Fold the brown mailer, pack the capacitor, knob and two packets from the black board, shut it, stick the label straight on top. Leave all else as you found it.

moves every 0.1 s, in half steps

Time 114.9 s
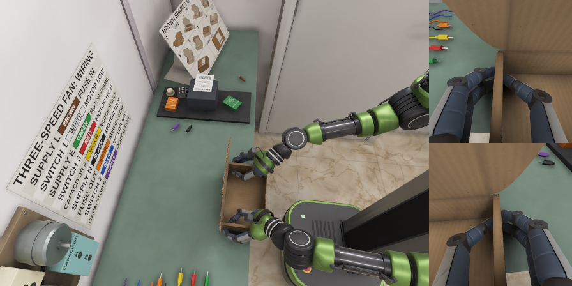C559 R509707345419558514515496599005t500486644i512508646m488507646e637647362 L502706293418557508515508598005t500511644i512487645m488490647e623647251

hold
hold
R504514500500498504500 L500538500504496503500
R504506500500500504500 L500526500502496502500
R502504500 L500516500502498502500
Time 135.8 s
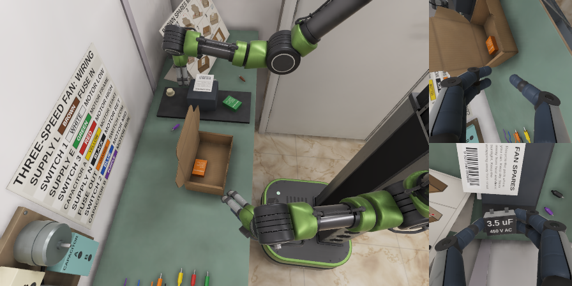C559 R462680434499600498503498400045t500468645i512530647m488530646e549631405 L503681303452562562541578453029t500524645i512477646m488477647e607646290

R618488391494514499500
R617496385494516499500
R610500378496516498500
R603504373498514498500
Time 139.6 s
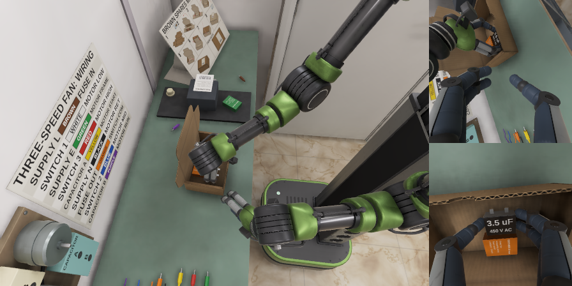C559 R489707343500600500480500402049t500466646i512532647m488532647e558632370 L503681303452562562541578453029t500524645i512477646m488477647e607646290

Rt500496500i500504500m500504500
hold
Rt500498500i500503500m500503500
R502494502
R502480502498496502500
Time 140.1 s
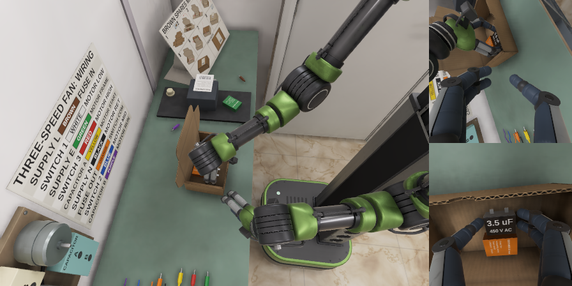C559 R489707343500600500480500402055t500463646i512535647m488536647e558632370 L503681303452562562541578453029t500524645i512477646m488477647e607646290

R502462502495492505500
R504446502491484511500
R504438503488482516500
R504450503492484513500
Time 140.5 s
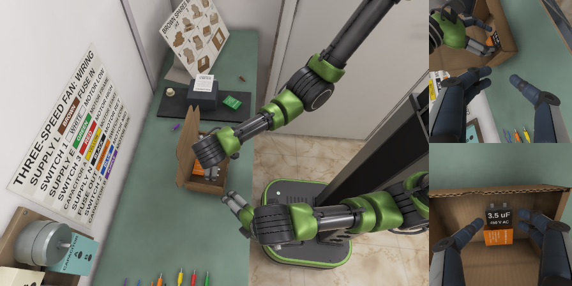C559 R489700343495600496487495401056t500463646i512536647m488536647e563636373 L503681303452562562541578453029t500524645i512477646m488477647e607646290

R504470503495490509500
hold
hold
hold
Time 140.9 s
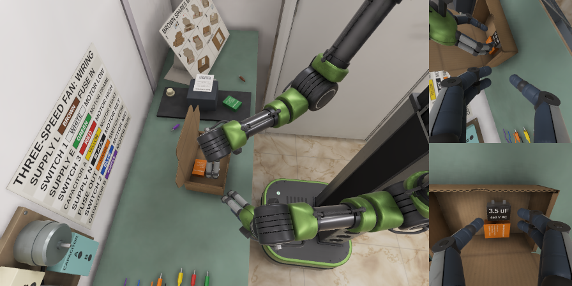C559 R489696343492599493491492401056t500463646i512536647m488536647e566638375 L503681303452562562541578453029t500524645i512477646m488477647e607646290

hold
R506456519493492511500t500496500i500504500m500504500
R511420543490486521500t500493500i500507500m500507500
R523418588493490523500
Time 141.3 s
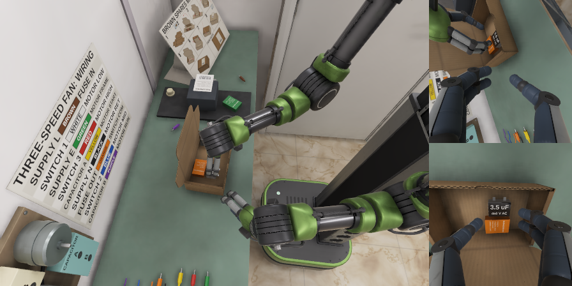C559 R489693344490599491494491401059t500461646i512537647m488538647e570640378 L503681303452562562541578453029t500524645i512477646m488477647e607646290

R531444625498500516500
R537472653503510508500
R536486665506516503500
R538492667508522501500
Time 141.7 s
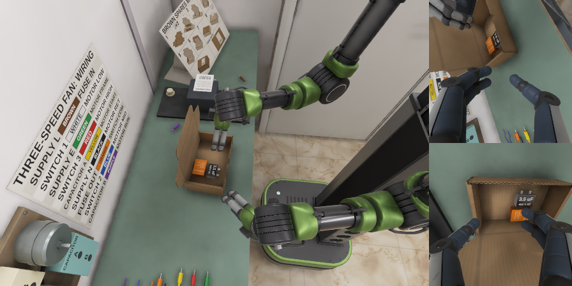C559 R494684367481598490494489401069t500456646i512543647m488543647e581645388 L503681303452562562541578453029t500524645i512477646m488477647e607646290

R542494666510528501500
R552494663511536505500
R560496660513544508500
R563500658518556516500
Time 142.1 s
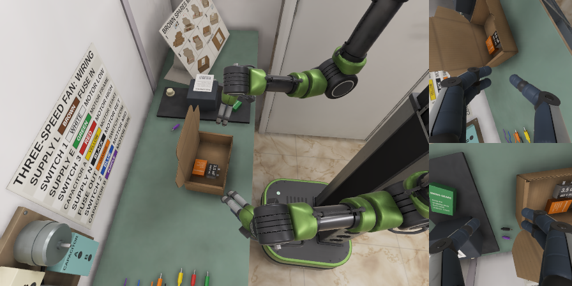C559 R500683390478598497479493402069t500456646i512543647m488543647e592647395 L503681303452562562541578453029t500524645i512477646m488477647e607646290

R563508654523566523500
R551530635525566525500
R538552610523558523500
R523548572518540516500
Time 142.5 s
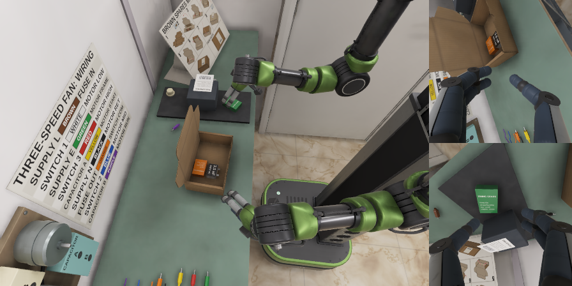C559 R508686414469594516448498414069t500456646i512543647m488543647e602648397 L503681303452562562541578453029t500524645i512477646m488477647e607646290

hold
hold
R502502504502502502500
hold
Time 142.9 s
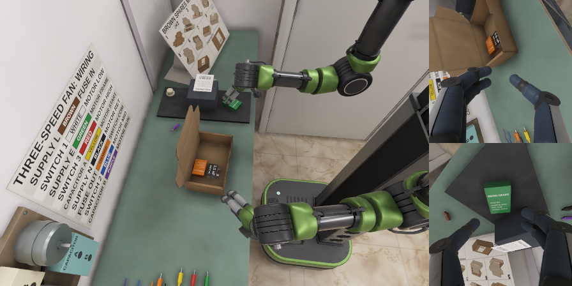C559 R510691421467591526438500422069t500456646i512543647m488543647e603648397 L503681303452562562541578453029t500524645i512477646m488477647e607646290

hold
R502512500t500504500i500496500m500496500
R502526500t500505500i500495500m500495500
R502536500t500505500
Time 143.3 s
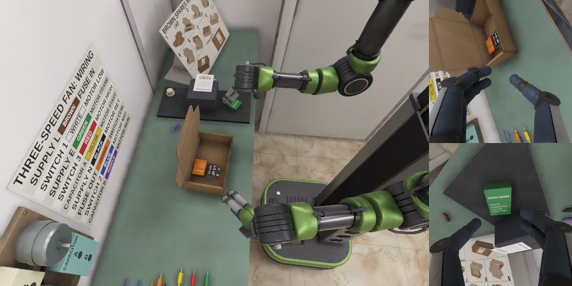C559 R510692421467591526438500422065t500459646i512540647m488540647e604648397 L503681303452562562541578453029t500524645i512477646m488477647e607646290

R502540500t500505500i500495500m500495500
R502540500t500505500i500495500m500495500
R502542500t500505500i500495500m500495500
R504542500t500505500i500495500m500495500
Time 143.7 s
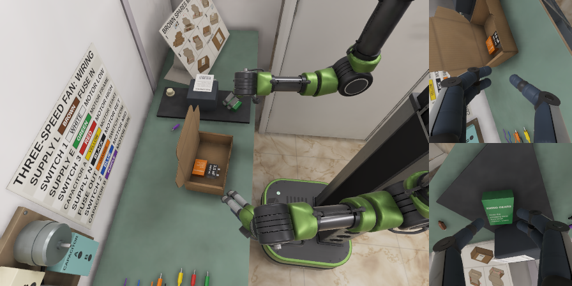C559 R510699421467591526438500422054t500464646i512535647m488535647e604648397 L503681303452562562541578453029t500524645i512477646m488477647e607646290

R502540500t500505500i500495500m500495500
R502528500t500505500i500495500m500495500
R502514500t500505500i500495500m500495500
Rt500499500i500499500m500499500
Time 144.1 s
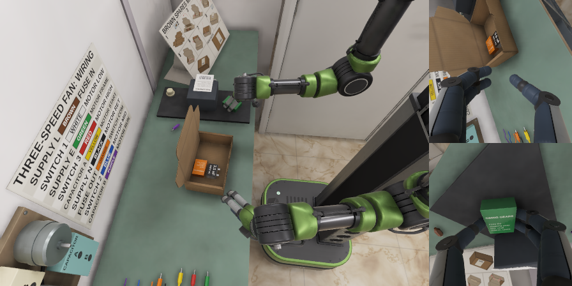C559 R510704421467591526438500422045t500468646i512531647m488531647e604648397 L503681303452562562541578453029t500524645i512477646m488477647e607646290

Rt500504499i500497499m500497499
Rt500509498i500494499m500494499
Rt500513497i500492498m500492498
R502494500
R502468500i500491498m500491498
R502434498
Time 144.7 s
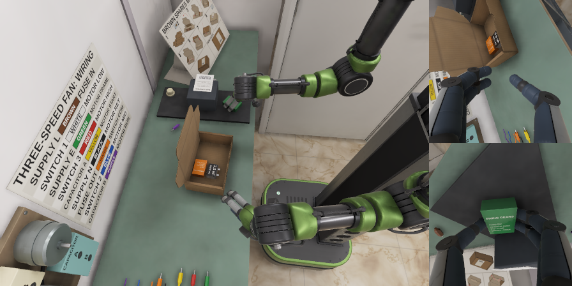C559 R510703421467591526438500422043t500470645i512530646m488530646e604648397 L503681303452562562541578453029t500524645i512477646m488477647e607646290

R498398484500492500500
R491380463500484500500
R477402424500468500500
R462438388500456500500
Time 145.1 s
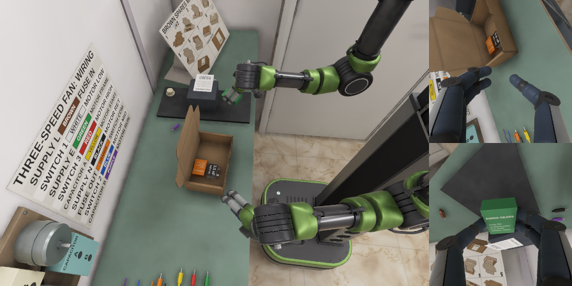C559 R509687416465591523444500417043t500470645i512530646m488530646e603648397 L503681303452562562541578453029t500524645i512477646m488477647e607646290

R449470363500452500500
R442488352498456500500
R443498348498464500500
R449502347498472502500 L502498500
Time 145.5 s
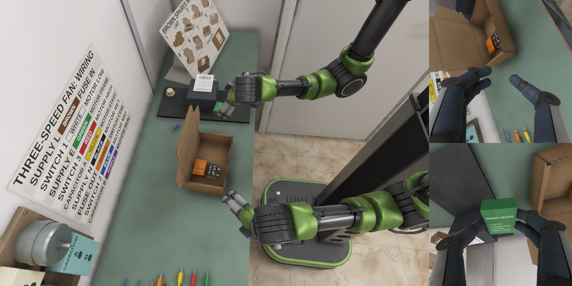C559 R501683396461591516464500407043t500470645i512530646m488530646e596648395 L503681303452562562541578453029t500524645i512477646m488477647e607646290

R459504346498480502500
R467504347498484502500
R471504346497484504500
R472506348497484504500
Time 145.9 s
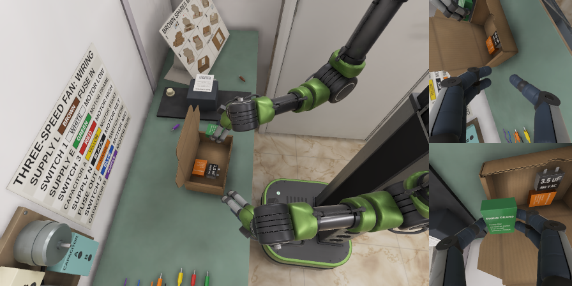C559 R493684369458590510476500403043t500470645i512530646m488530646e586646388 L503681303452562562541578453029t500524645i512477646m488477647e607646290

R472516354498488502500
R476530368
R484558403500498498500
R491580443500500496500
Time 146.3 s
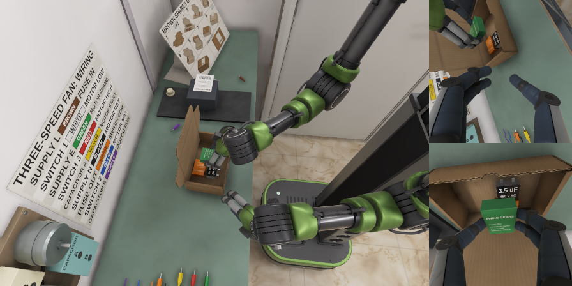C559 R489688349457590508481500402043t500470645i512530646m488530646e577642378 L503681303452562562541578453029t500524645i512477646m488477647e607646290

R497580474
R501562494
R504536500
hold
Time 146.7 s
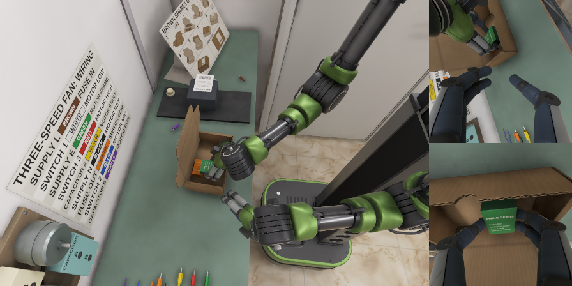C559 R488700343458591508480500402043t500470645i512530646m488530646e575641375 L503681303452562562541578453029t500524645i512477646m488477647e607646290

R502506502
hold
hold
hold
Rt500508498i500493499m500493499
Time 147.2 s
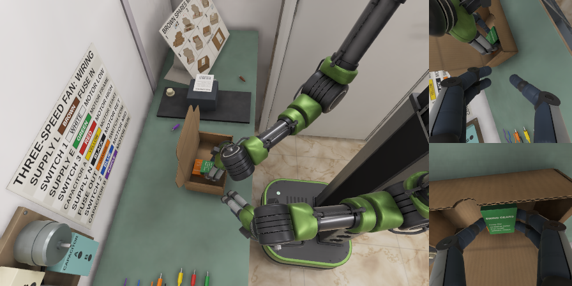C559 R488701344459591508480500402044t500469645i512530647m488530647e575641375 L503681303452562562541578453029t500524645i512477646m488477647e607646290

Rt500503500i500498500m500498500
Rt500499500i500501500m500501500
Rt500498500i500502500m500502500
Rt500497500i500503500m500503500
Rt500496500i500504500m500504500
R502498502t500495500i500504500m500504500
hold
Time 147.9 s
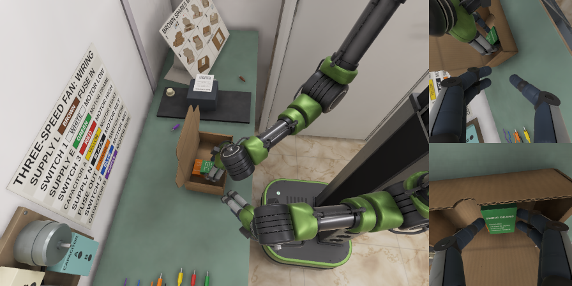C559 R488701343458591508480500402052t500465645i512534647m488534647e575641375 L503681303452562562541578453029t500524645i512477646m488477647e607646290

hold
hold
R502494502i500501500
R502468502
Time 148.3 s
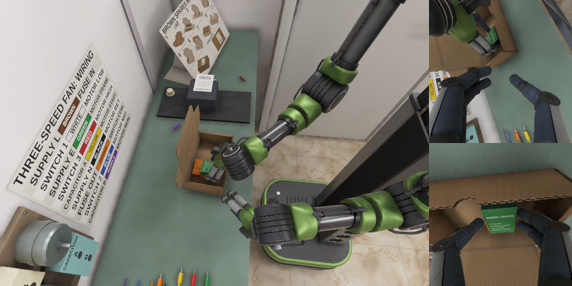C559 R488701344459591508480500402056t500463645i512536647m488536647e575641375 L503681303452562562541578453029t500524645i512477646m488477647e607646290

R505440505
R509414527498496500500
R517404556496492500500
R527420593498492496500
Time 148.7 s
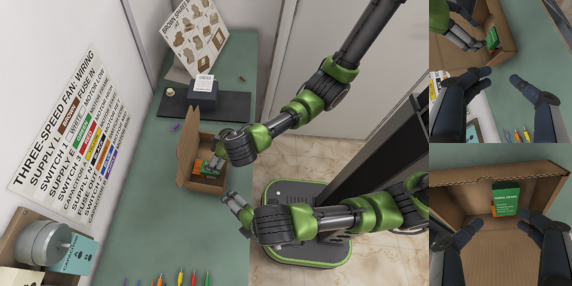C559 R489688348458591506483498401056t500463645i512536647m488536647e578643378 L503681303452562562541578453029t500524645i512477646m488477647e607646290

R537446626499494492500
R544466646499494490500
R543476654499492490500
R535480657499490490500
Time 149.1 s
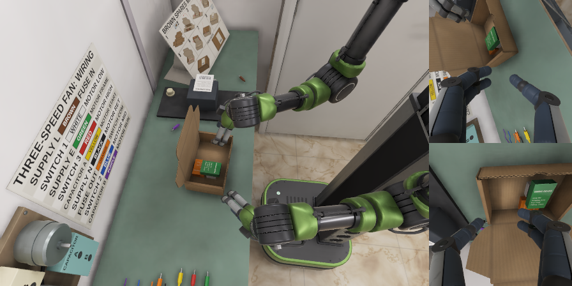C559 R495682368463593503486498401056t500463645i512536647m488536647e588646389 L503681303452562562541578453029t500524645i512477646m488477647e607646290

R521482659499488490500
R492484654499484490500
R464486649499480488500
R432488639499478488500
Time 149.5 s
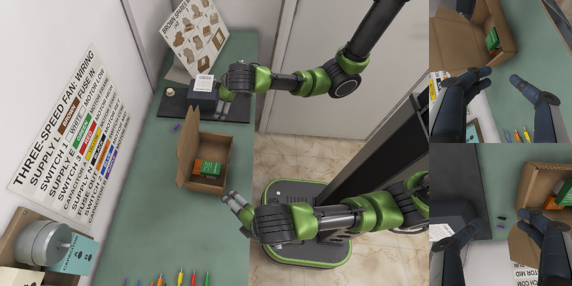C559 R494680395469595498497496400056t500463645i512536647m488536647e593647395 L503681303452562562541578453029t500524645i512477646m488477647e607646290

R409490632499476488500
R394492624499474490500
R385494619499474492500
R381494613501476494500
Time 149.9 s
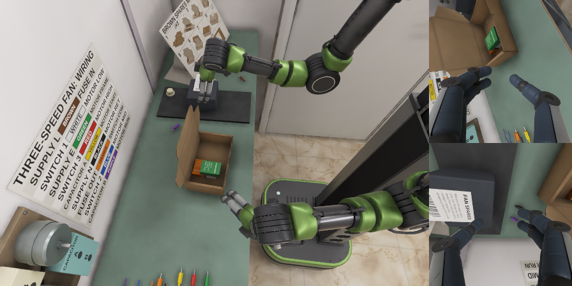C559 R477679415476597492511495401056t500463645i512536647m488536647e578645397 L503681303452562562541578453029t500524645i512477646m488477647e607646290

R376494608503476496500
R373494600505476495500
R370496594508476497500
R372506588508478499500
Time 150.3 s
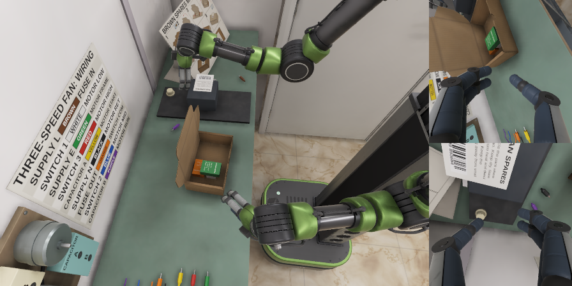C559 R457679431481598492524497403056t500463645i512536647m488536647e559637404 L503681303452562562541578453029t500524645i512477646m488477647e607646290

R379518581508480499500
R407548562506484499500
R438570540
R468562520
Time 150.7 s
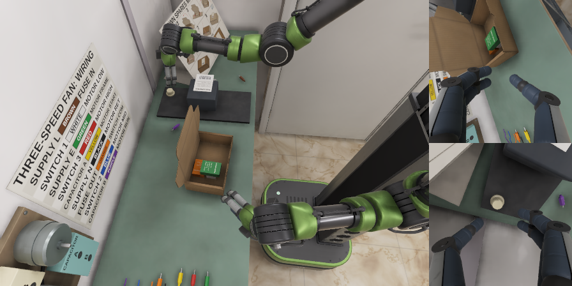C559 R442687442483598493532499405056t500463645i512536647m488536647e543625410 L503681303452562562541578453029t500524645i512477646m488477647e607646290

R487536506
hold
hold
hold
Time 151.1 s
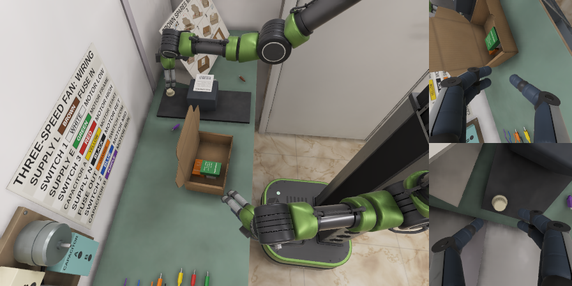C559 R441690442482598493532499405056t500463645i512536647m488536647e540623411 L503681303452562562541578453029t500524645i512477646m488477647e607646290

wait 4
R502498498
hold
hold
R502510498t500505500i500495500m500495500
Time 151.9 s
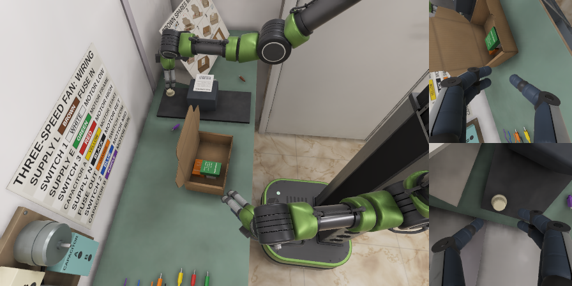C559 R441690442482598493532499405056t500463645i512536647m488536647e540623410 L503681303452562562541578453029t500524645i512477646m488477647e607646290

R502524500
R502536500t500505500i500495500m500495500
R502540500t500505500i500495500m500495500
R502540500t500505500i500495500m500495500
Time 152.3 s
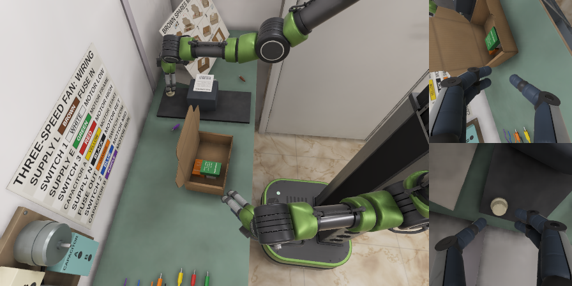C559 R441696442482598493532499405044t500469645i512531647m488530647e539622411 L503681303452562562541578453029t500524645i512477646m488477647e607646290

R502540500t500505500i500495500m500495500
R504540500t500505500i500495500m500495500
R504536500t500505500i500495500m500495500
R504526500t500505500i500495500m500495500
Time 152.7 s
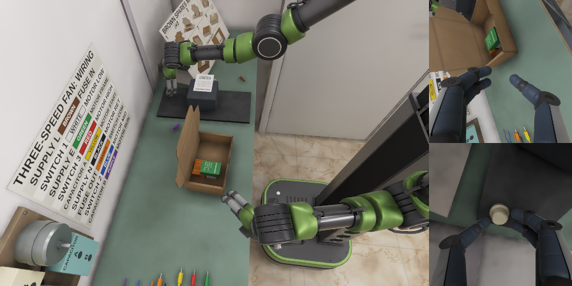C559 R441702442482598493532499405033t500475645i512525647m488524647e537620411 L503681303452562562541578453029t500524645i512477646m488477647e607646290

Rt500505500i500495500m500495500
Rt500505500i500495500m500495500
Rt500505500i500495500m500495500
Rt500505500i500495500m500495500
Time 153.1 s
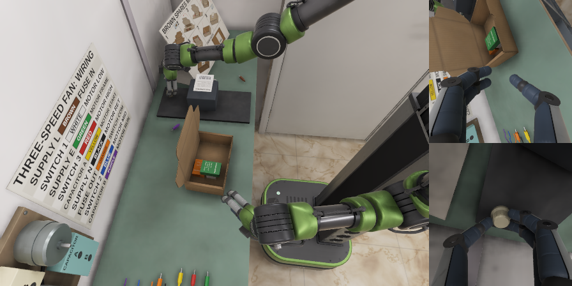C559 R441704442482598493532499405023t500480646i512520647m488519647e536619411 L503681303452562562541578453029t500524645i512477646m488477647e607646290

Rt500499500i500499500m500495500
Rt500502499i500498499m500498499
Rt500507497i500495498m500496498
R502492500t500510497i500494498m500496498
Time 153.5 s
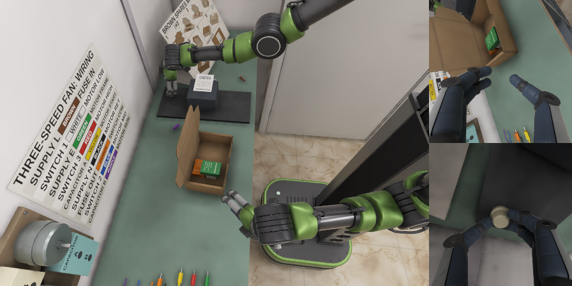C559 R441704442482598493532499405022t500479645i512519647m488518647e536619411 L503681303452562562541578453029t500524645i512477646m488477647e607646290

R502468500t500509497m500495498
R502436500t500507498
R506398497500498500500i500494498m500494498
R513372490t500507498
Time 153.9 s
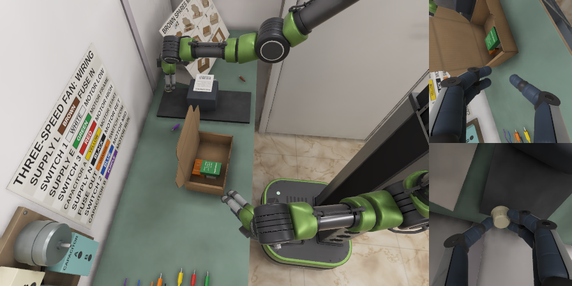C559 R441693442482598494532500405020t500481645i512519647m488518646e539622411 L503681303452562562541578453029t500524645i512477646m488477647e607646290

R543382469500492500500t500508498i500493498m500493498
R576406446500486500500t500509497i500492498m500492498
R608444427500480500500t500510496i500491497m500492497
R625470414500476500500
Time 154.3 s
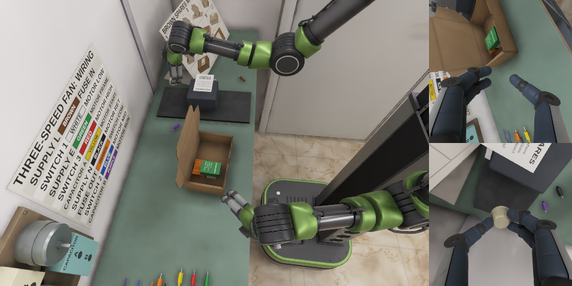C559 R450680435482598493537500407020t500481645i512519647m488518647e551632407 L503681303452562562541578453029t500524645i512477646m488477647e607646290

R632488405500474498500
R631496402500474498500t500509497
R626502396500474498500
R622504391500474498500
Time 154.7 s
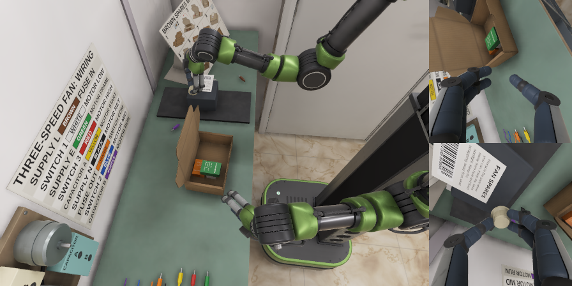C559 R470678420483598491550501413020t500481645i512519647m488518646e572643400 L503681303452562562541578453029t500524645i512477646m488477647e607646290

R617506385500474498500
R611506382498474500500
R598508375498474500500
R579512368498476498500
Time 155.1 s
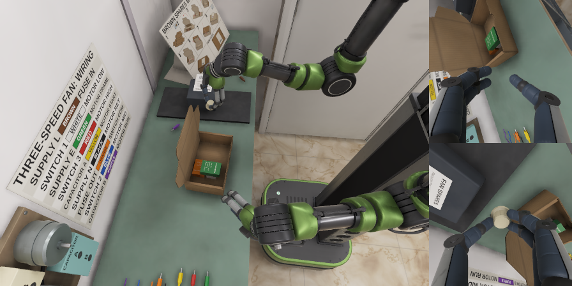C559 R488679401484598489562501421020t500481645i512519647m488518646e591647397 L503681303452562562541578453029t500524645i512477646m488477647e607646290

R548516361498478498500
R515522357498478498500
R487528359500480498500
R470534365500484500500
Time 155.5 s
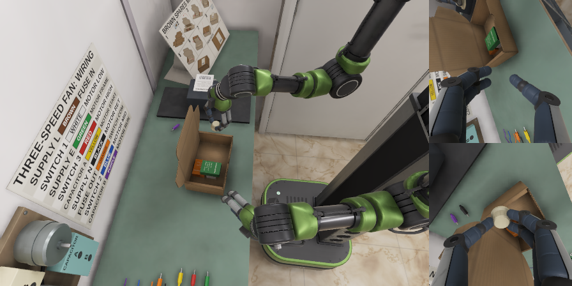C559 R492682379486598487571500429020t500481645i512519647m488518646e593647395 L503681303452562562541578453029t500524645i512477646m488477647e607646290

R469554391498488500500
R474578423498492500500
R487596457498494500500
R496600480
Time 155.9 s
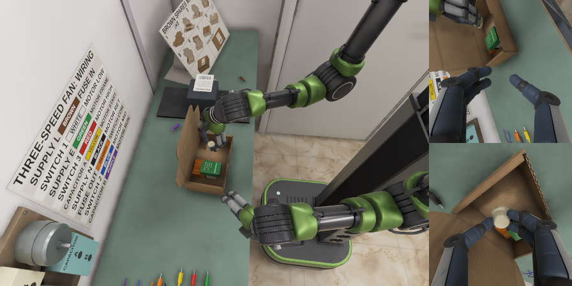C559 R487693364488598486575500433020t500481645i512519647m488518646e588646391 L503681303452562562541578453029t500524645i512477646m488477647e607646290

R501586494
R504564500
R502536500
hold
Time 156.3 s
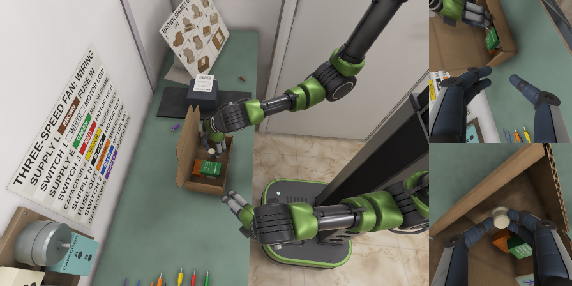C559 R487705363488598486575500434020t500481645i512519647m488518646e588646391 L503681303452562562541578453029t500524645i512477646m488477647e607646290

hold
R502500502
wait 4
R502500502
hold
hold
Rt500505499i500495499m500496499
